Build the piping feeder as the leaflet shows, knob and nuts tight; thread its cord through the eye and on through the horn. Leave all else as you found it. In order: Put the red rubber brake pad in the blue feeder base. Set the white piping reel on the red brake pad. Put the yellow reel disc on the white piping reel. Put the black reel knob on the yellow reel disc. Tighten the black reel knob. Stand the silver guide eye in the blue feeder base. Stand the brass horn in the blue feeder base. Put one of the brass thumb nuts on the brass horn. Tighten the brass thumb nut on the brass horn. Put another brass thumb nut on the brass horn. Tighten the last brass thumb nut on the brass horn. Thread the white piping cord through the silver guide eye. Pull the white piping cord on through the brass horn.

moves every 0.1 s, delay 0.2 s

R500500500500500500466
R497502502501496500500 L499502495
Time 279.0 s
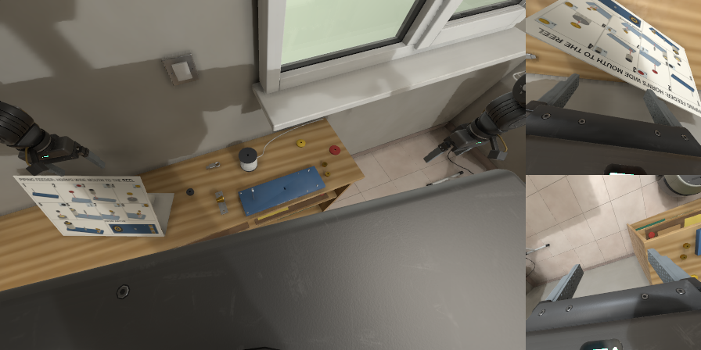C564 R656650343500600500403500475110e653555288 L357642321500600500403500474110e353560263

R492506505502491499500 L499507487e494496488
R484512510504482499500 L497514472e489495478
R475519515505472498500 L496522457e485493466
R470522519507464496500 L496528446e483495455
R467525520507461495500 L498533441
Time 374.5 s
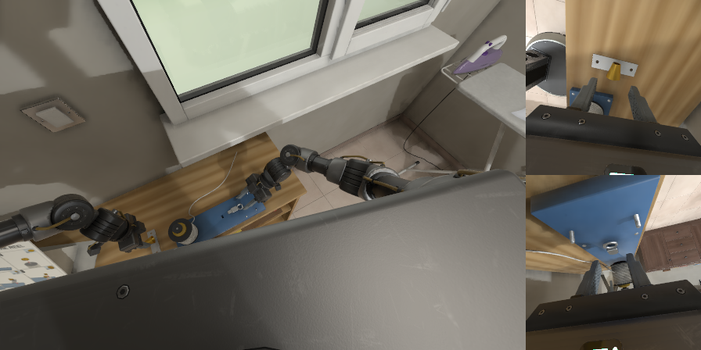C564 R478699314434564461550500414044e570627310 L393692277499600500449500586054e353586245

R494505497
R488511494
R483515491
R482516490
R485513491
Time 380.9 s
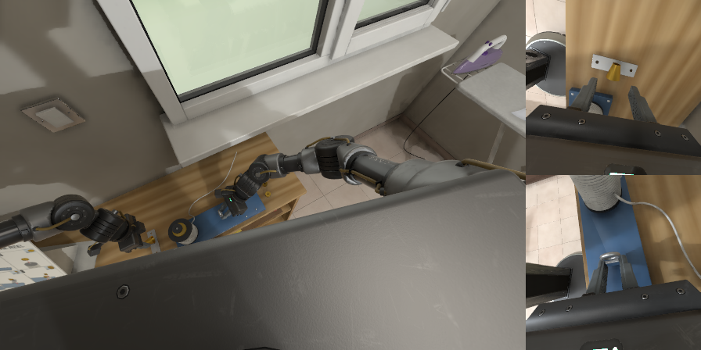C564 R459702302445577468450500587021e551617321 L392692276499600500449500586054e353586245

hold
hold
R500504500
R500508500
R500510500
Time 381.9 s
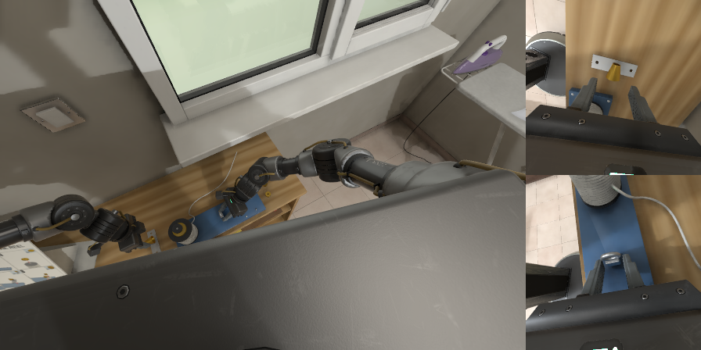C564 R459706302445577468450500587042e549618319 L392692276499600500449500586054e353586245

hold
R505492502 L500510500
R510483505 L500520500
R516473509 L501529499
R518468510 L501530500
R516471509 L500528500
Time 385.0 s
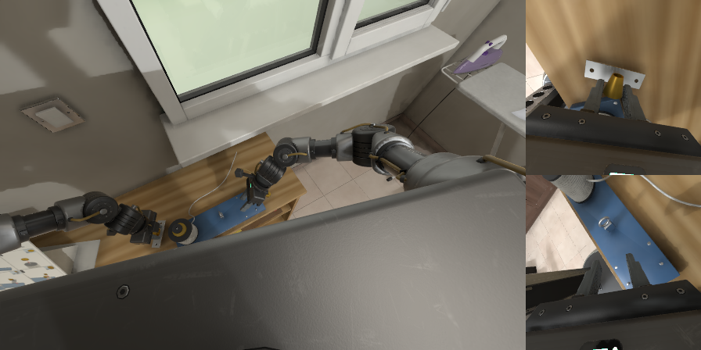C564 R482688310451582472494530595042e573611327 L398703285499600500503500600032e360593255

R539491506485533485500 L519491516500541500500
R539491506486533485500 L522488516500542500500e513493528
R539491507486533486500 L523486516500542500500e513490529
R539491507487534486500 L526483515500542500500e514489529
R539491507487535486500 L528481513500542500500e515489529
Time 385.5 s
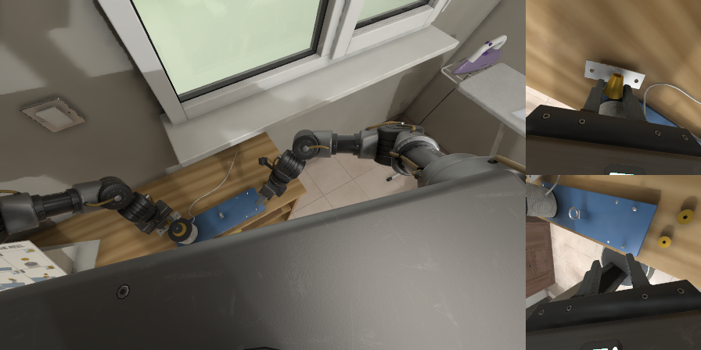C564 R502684313459588476555545570042e590608326 L408699294500600500570500571032e366590269

R538491506488535486500 L531478512500541500500e516488529
R539492506489535486500 L535476511500542499500e519487531
R539491506490535487500 L540474510500541499500e524486533
R539491506490535488500 L545473509500541500500e529486536
R539491506490536488500 L553474509500541500500e538487540
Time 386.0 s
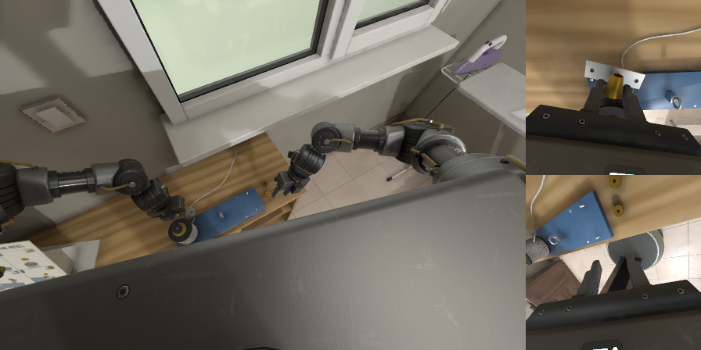C564 R518680317466592481589538525042e600604324 L421690299500600500598500518032e372586280

R540491507491536488500 L560476509500542500500e547491541
R540491507492536488500 L566484510500541500500e557494541
R539490507493537489500 L570493512501539500500e565499537
R539491506493537489500 L572507516501536499500e570506530
R539491506494536490500 L569517518501532499500e570512521
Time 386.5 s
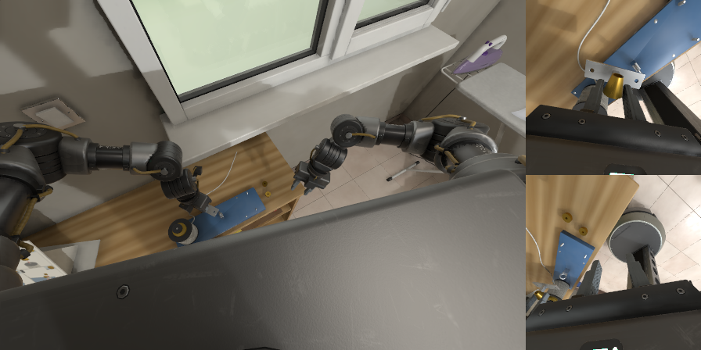C564 R538675320475596486590518461042e614597321 L450680305500600500585500448032e397581302

R536492506495534491500 L561527519500528499500
R531492505496531492500 L552529518501523499500
R523495504497523494500 L537525514501517500500
R514496503498515496500 L523516510501511500500
R507498501499507498500 L511508505
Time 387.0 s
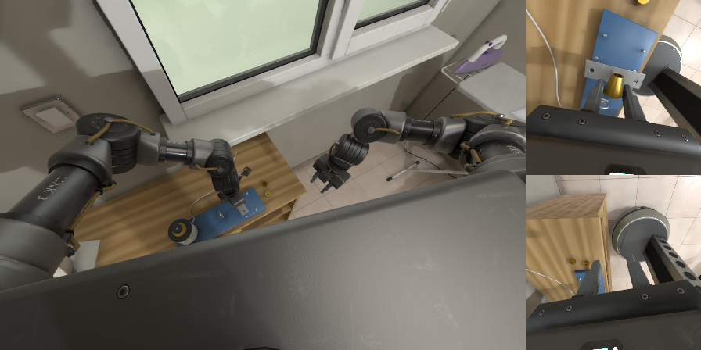C564 R553672323482598490560503420042e623590317 L477691313501600500555500417032e425588308

hold
hold
hold
hold
L507501505
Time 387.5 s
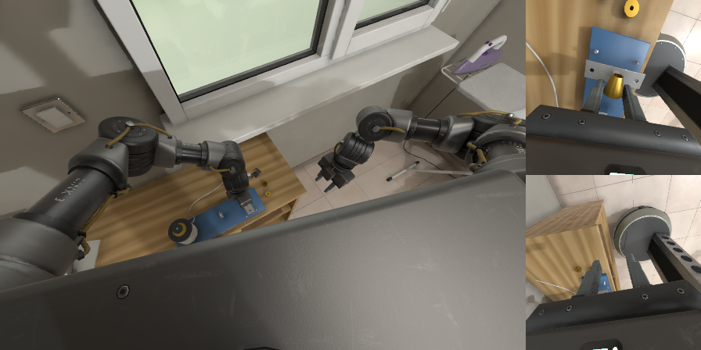C564 R556671324483598490555501416042e624590316 L480693315501600500552500414032e429589308

L514504509
L518507510500499500500
L514509507
L508509504
L503507502
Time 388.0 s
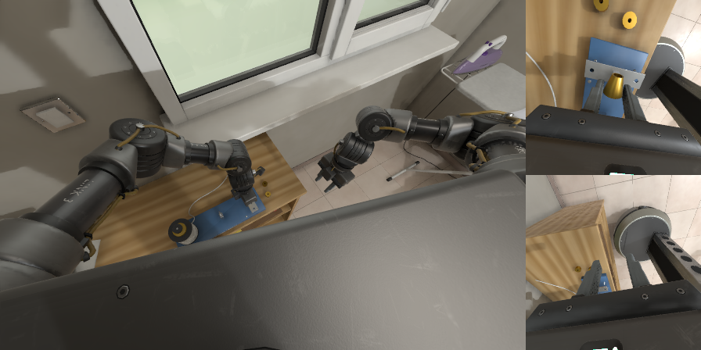C564 R555671324483598490555501417042e624590316 L485696318501600500552500415032e436591308

L500506500
L500505500
hold
hold
hold
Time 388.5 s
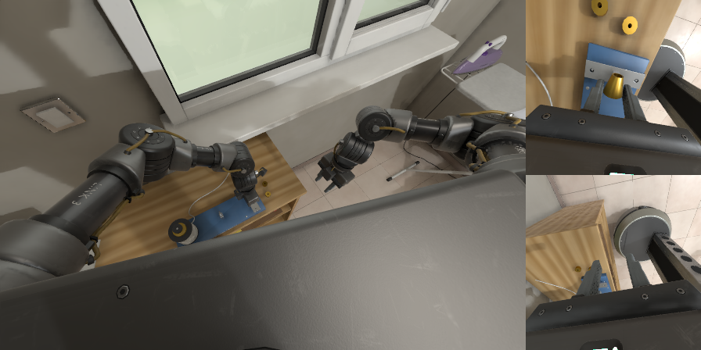C564 R556671324483598490555501417042e624590316 L486699318501600500553500415032e438593307

hold
L499503500
L499507500
L500509499
L501507499500500500514
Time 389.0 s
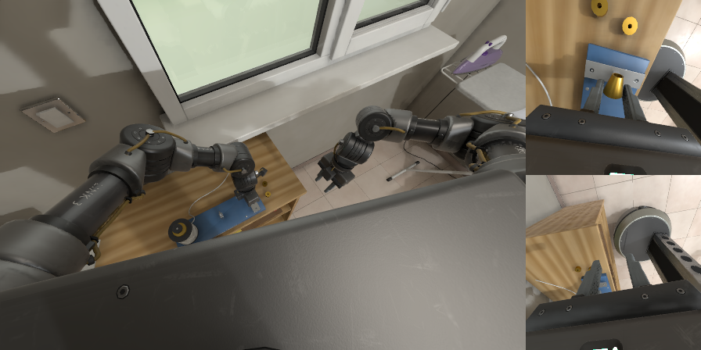C564 R556671324483598490555501417042e624590316 L486700318501600500553500415032e438594306

L500504499
hold
L499501500
hold
hold
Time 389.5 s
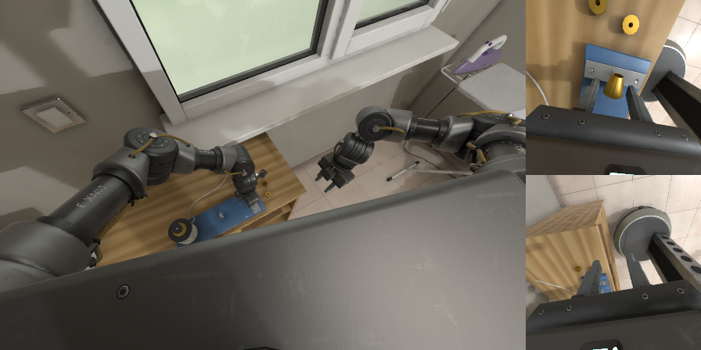C564 R556671324483598490555501417042e624590316 L486702318501600500553500415046e438595306

hold
R501500499500504500500 L500489500
R501500498500509499500 L498478499
R502501496500516499500 L492467495501498499500
R503501496500521498500 L482464487501496499500
R504501494500525499500 L465469477501493498500
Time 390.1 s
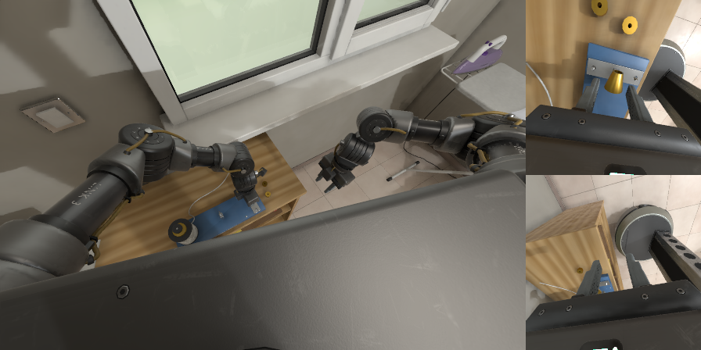C564 R556672323482598492546501411042e625590315 L485696318501600501553500415046e435591308

R503501494500526499500 L451476468501490497500
R503502493500527499500 L440482464501488497500
R502502493499527500500 L438482464500488496500e426489482
R504502494500528500500 L437481468500488496500e426485477
R505502494500528501500 L437478472500487496500
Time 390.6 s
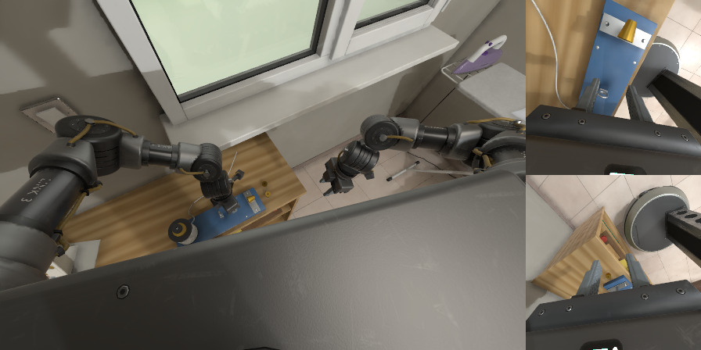C564 R558673320482598499506500400042e629590311 L464684304505600503565499424046e407585305

R504501494500528501500 L436476476500487496500
R504501493499527502500 L435473480500486496500
R503501494500527502500e507497492 L435471486500486496500
R504502494500527502500 L436468492500485495500
R503501495500524502500 L441468499500484494500
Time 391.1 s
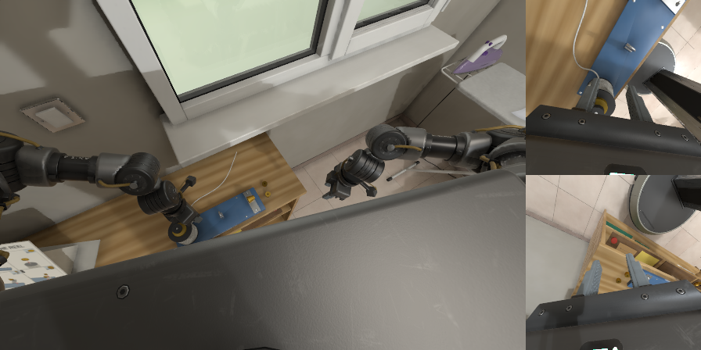C564 R560673318482598506463499407042e632590307 L435672293511599506580495440046e372575286

R504502495499520502500 L449471503500484494500
R503501496500515502500 L463477505500487496500
R502501498500511502500 L476485505500491497500
R501500499500506501500 L489492503500495499500e493490490
L496497502
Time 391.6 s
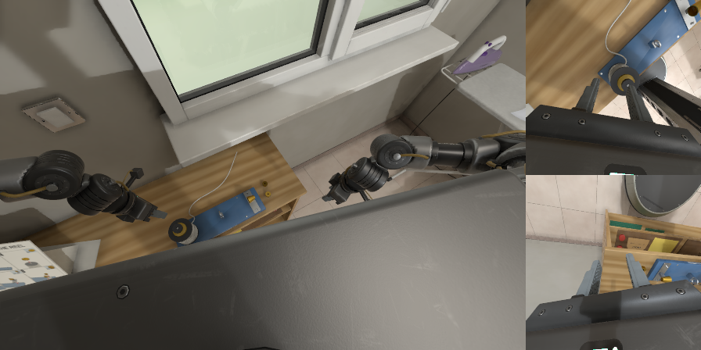C564 R561674316481598512436497423042e635590304 L413660294517598510590488458046e353563263

hold
hold
hold
B500500504
B500500516
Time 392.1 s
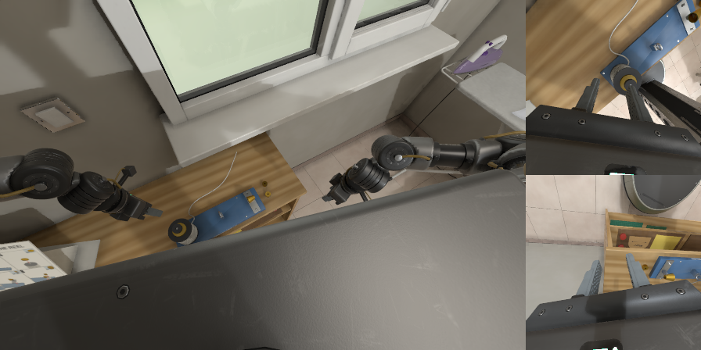C564 R561674316481598512435497424042e635590304 L412659294517598510591488460046e352561262

B500500533
R499500501 B500500550
L498501499 B500500563
L498500498500499499500 B500500570
L498500498 B500500571
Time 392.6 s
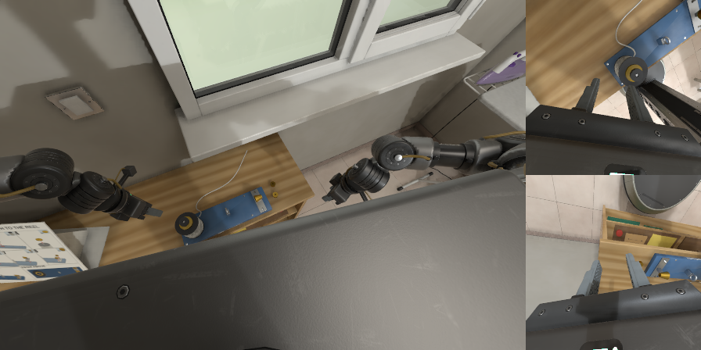C564 R561674316481597512435497424042e634590303 L412659294517598510591488460046e352561262

R499500499 B500500569
B500500560
R500500500 B500500546
L501500501 B500500530
R502500500
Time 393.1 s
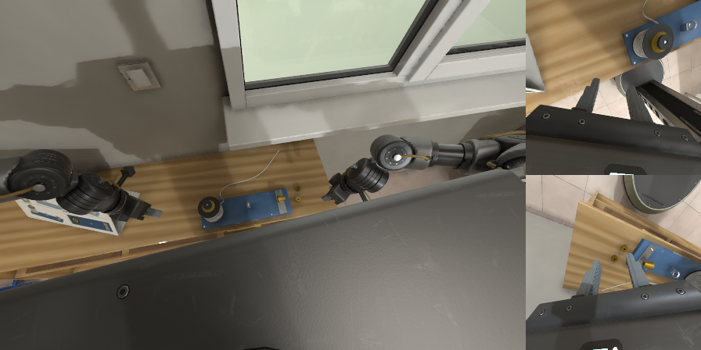C564 R561674316482598512435497424042e635590304 L412659293518598510591488461046e352561261

L502500502
R502500499
hold
L500500499500501500500
hold
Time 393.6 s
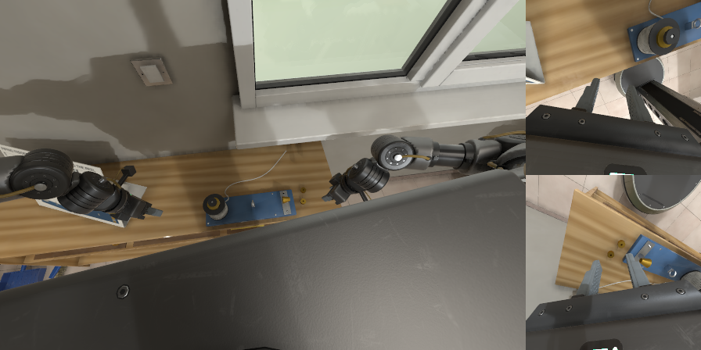C564 R561674316481598512435497424042e634590304 L412659294517598510591488461046e352561262

hold
hold
R501501499
R501504492500502500500
R502509482500505499500
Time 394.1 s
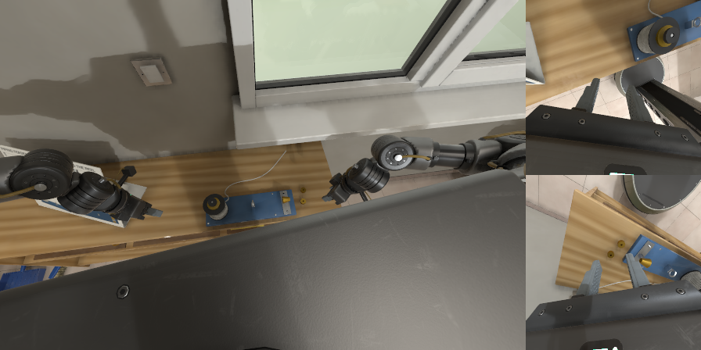C564 R561674316481597512435497424042e635590304 L412659294518598510591488460046e352561262

R503517466501509499500
R504524454501513499500
R504525451502516499500
R503522455502518499500
R502519462503519499500
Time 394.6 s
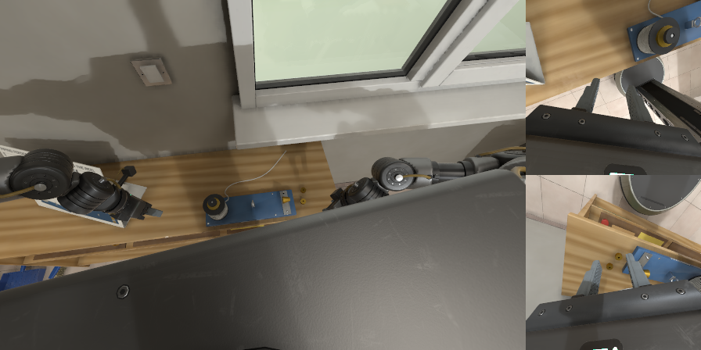C564 R563682301485598516424499435042e637596294 L412659294518598510591488460046e352561262

R500515475503520499500
R498511487503519499500
R494507497504518500500e493524458
R493506501504518500500e488529448
R493505510504520500500e480533454
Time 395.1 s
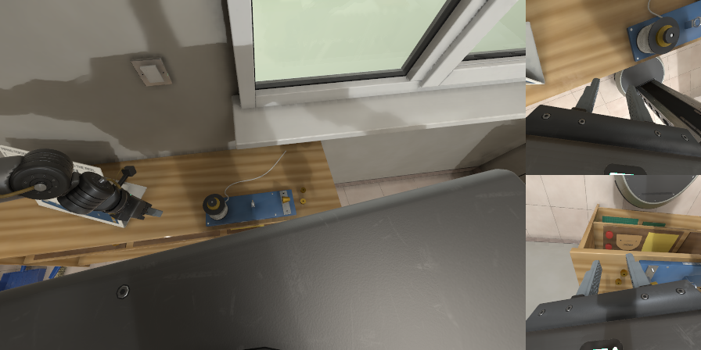C564 R562689290492597523408502461042e638605275 L412659294518598510591488460046e352561262

R491504524505522500500e472535478
R488504536506523500500e464536507
R483505549506522501500e462535509
R481507561506521501500e458536496
R481510567506518501500e450539477
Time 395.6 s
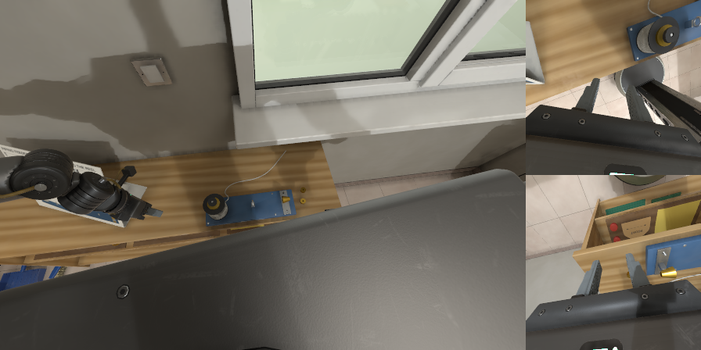C564 R557691299501595530400503494042e625621266 L412659294517598510591488460046e352561262

R483512565505514501500e442538476
R486515559504510501500
R487516555504508501500
R489513544
R492508532502503501500
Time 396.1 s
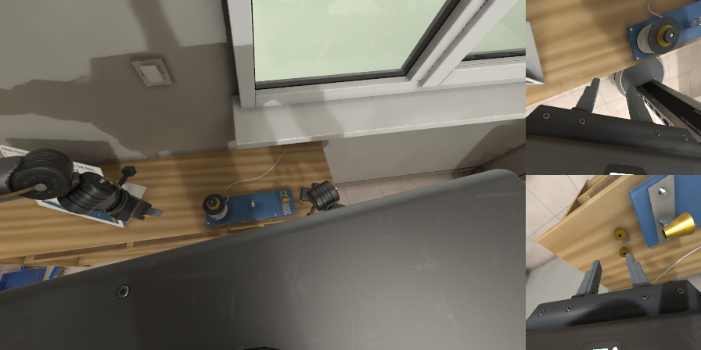C564 R549697327507593535401501516042e600637256 L412659294517598510591488460046e352561262

R496504518
hold
hold
hold
hold
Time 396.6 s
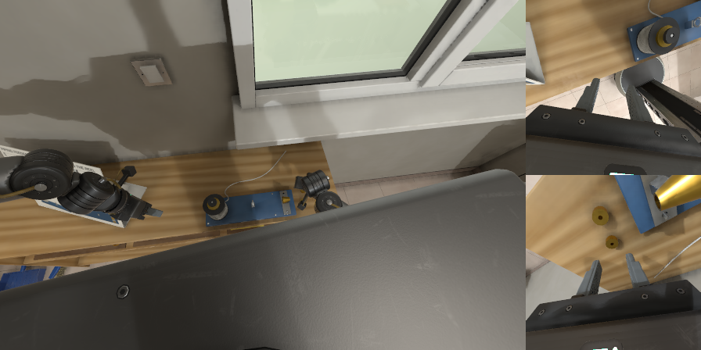C564 R547699335507593537402500519042e593640258 L412659294517598510591488460046e352561262

hold
R500508501
R500517501
R500524500
R500525500
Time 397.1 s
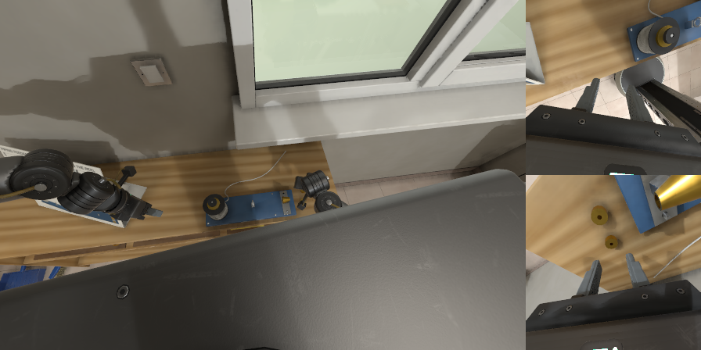C564 R547702335507593537402500519042e591640257 L412659294517598510591488460046e352561262

R500521500
R501516501
R500510501
R500506500
hold
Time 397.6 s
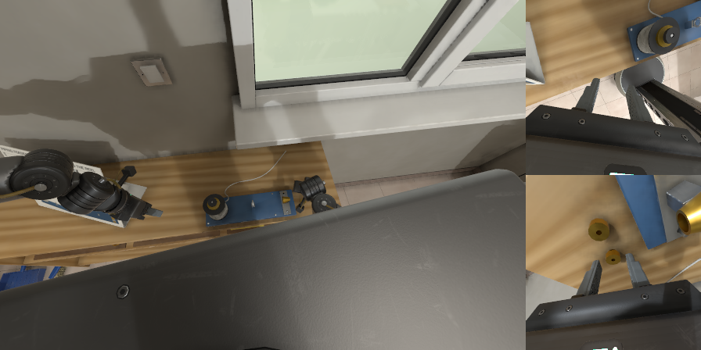C564 R547711336507593537402500519042e587641255 L412659294518598510591488460046e352561262

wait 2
R500500500500500500460
R500500500500500500460
R500500500500500500460
R500500500500500500467
hold
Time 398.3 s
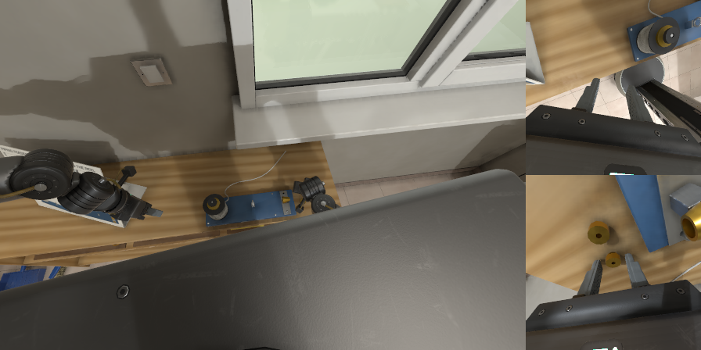C564 R547712336507593537402500519026e587641255 L412659294518598510591488460046e352561262

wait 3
R499492500
R494483499
R478473499
R461471497500501500500
R451476496
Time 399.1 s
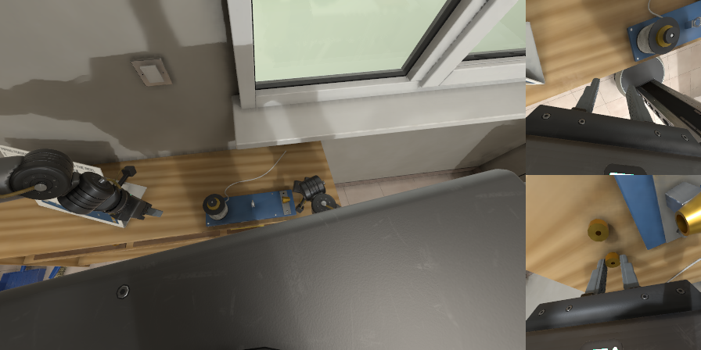C564 R546709336507593537402500519023e587641256 L412659294518598510591488460046e352561262

R452485496
R463492497500501499500
R475494498
R488497498
hold
